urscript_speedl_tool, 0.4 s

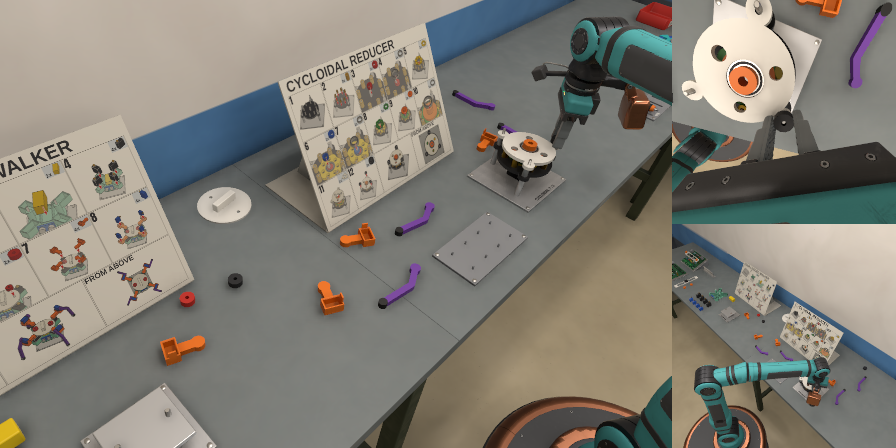R 534 636 974, 1 100 0, 23 0 97, 25. Base. Camera 741, 5 69 72, 100 -7 0

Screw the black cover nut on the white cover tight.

speedl(in_tool([0.000, 0.000, 0.000, -0.01, 0.00, 0.75]), a=5)
rq_move(255)
set_base([0.000, 0.000, 0.000])
